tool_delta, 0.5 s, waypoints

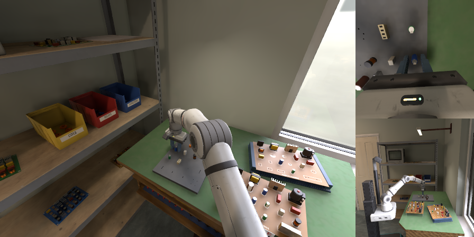R -11 627 660, 0 100 0, -87 0 49, 32. Base. Camera 659, 0 54 84, 100 0 0

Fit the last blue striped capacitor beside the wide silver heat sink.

R500500500500500500468 B500500500
